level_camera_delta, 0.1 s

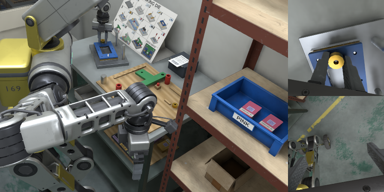R 35 669 532, 0 100 0, 16 0 -99, 110. L -147 919 1544, 0 100 0, 99 0 -12, 26. Base. Camera 985, 6 65 76, 100 -10 0

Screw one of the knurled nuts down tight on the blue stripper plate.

L500500500501553500475 B500500500
